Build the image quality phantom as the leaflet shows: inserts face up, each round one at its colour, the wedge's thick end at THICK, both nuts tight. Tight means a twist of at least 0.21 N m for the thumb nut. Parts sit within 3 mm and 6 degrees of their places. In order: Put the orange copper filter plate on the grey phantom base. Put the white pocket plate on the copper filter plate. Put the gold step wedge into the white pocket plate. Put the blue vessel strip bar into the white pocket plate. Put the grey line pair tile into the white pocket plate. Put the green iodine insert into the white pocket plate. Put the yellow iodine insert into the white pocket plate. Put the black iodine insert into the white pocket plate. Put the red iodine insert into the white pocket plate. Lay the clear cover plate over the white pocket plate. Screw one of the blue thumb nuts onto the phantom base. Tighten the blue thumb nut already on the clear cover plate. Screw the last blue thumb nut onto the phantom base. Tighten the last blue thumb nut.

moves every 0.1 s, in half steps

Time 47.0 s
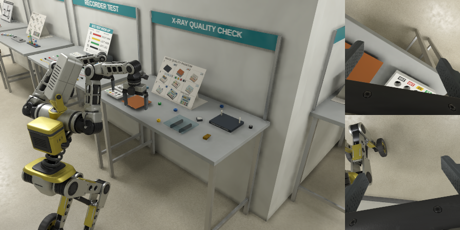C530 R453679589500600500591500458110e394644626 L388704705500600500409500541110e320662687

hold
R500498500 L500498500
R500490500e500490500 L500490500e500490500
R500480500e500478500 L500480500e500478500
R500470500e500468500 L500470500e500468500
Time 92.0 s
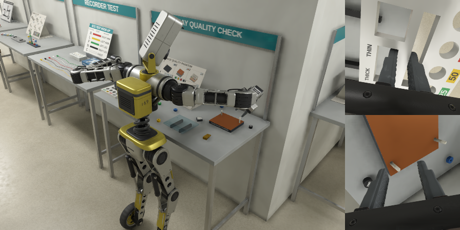C530 R605716640478585547439450562045e582650554 L407713717500600500429500430017e360665663

B499500499
B495500492
B486500480
R500498496 L502498498 B475501466
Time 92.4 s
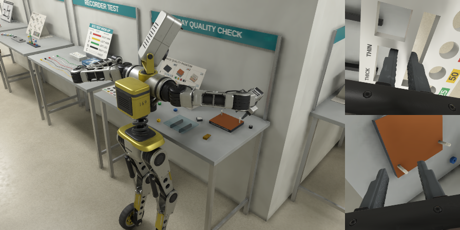C530 R604716635479585547441450564045e579650549 L409713717500600500427500432017e359664664

B466501453
R500498496502502500500 B459502443
R500500498 L500498500 B454503435
L500498500 B451503430
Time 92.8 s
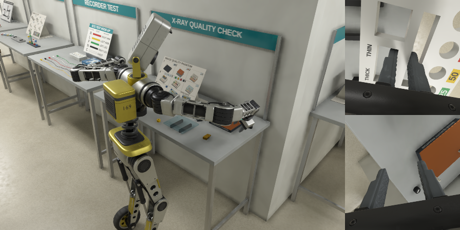C530 R591716593489585551455450574045e553650518 L416713712500600500415500448017e357664670

B450503428
B450503430
R500500500 B453503435
B459503442
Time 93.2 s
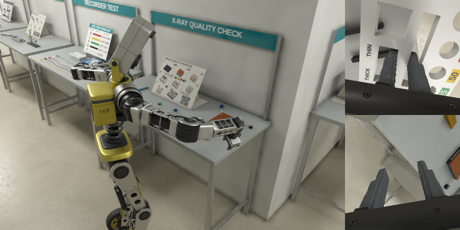C530 R568716553500585553472449582045e515650487 L422713706500600500406500467017e356664678

B467502452
B475501464
R502502502 B484501477
R502502504 L500498500 B495500489
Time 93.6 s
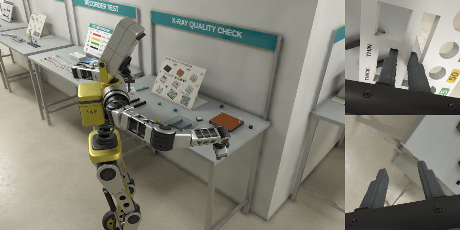C530 R554716536506585553480449584045e491650474 L425713703500600500403500477017e356664682

B508500491
L502498500 B523499482
L504498500 B537499468
R504502498 B547498457
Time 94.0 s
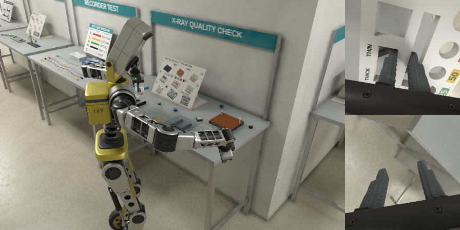C530 R563716529509585552486450585045e494650472 L445713705500600500401500484017e371664687

B554498451
L502498500 B555497450
B552498454
B543498461
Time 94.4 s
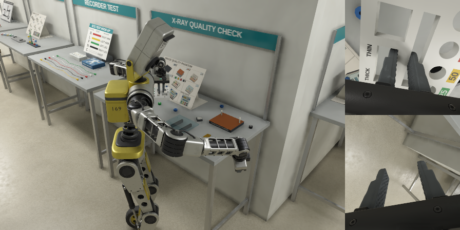C530 R578716512516585550499450586045e501650466 L487713703499600500400499498017e411664697

B531499471
B516499484
R498498502 L492496501
hold
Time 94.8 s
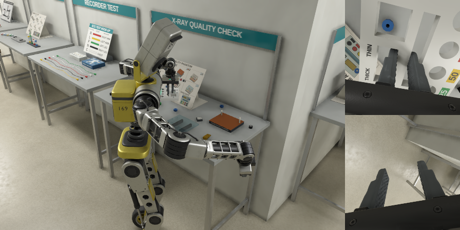C530 R581716507518585549502449586045e503650463 L498713701500600500400500502017e426664699

R498498500
hold
hold
hold
L500498500
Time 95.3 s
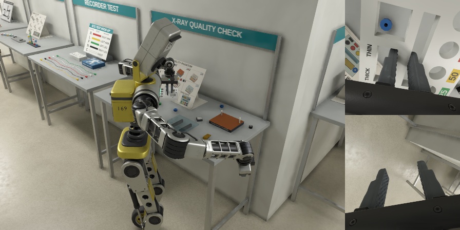C530 R580716507519585549502450586045e503650463 L497713701500600500400500502017e425664698

hold
hold
hold
L528500480500494500500
L561500459500486500500
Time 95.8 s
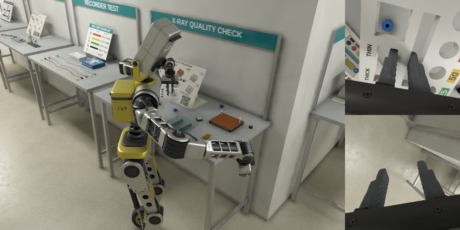C530 R580716507519585549502450586045e503650463 L500713700500600500400500500017e428664700

L586502444500480502500e595492558
L599502435500476500500e621488558
L605502433500476500500e635476551
L604502431498476500500
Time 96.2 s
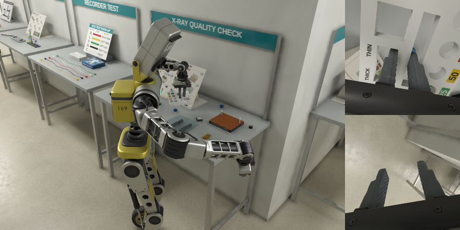C530 R580716507519585549502450586045e503650463 L521714686499600500401499483017e454660712

L604502431498474500500
L604502431500474498500
L604504431500476498500
L604504431500476500500
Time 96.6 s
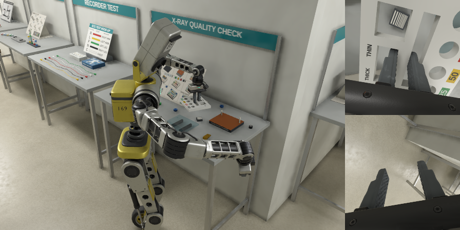C530 R580716507519585549502450586045e503650463 L544715671499600500407500464017e486653713

L604506431498476500500e627474457
L604508431498476498500
L606510431500474498500
L604514431500474498500
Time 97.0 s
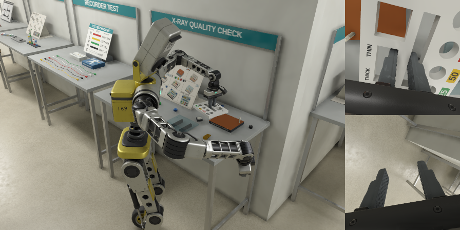C530 R580716507519585549502450586045e503650463 L567718656499600500415499447017e513649701

L605516433498476498500
L601520435498476498500
L584522447500480498500
L561520461500486498500
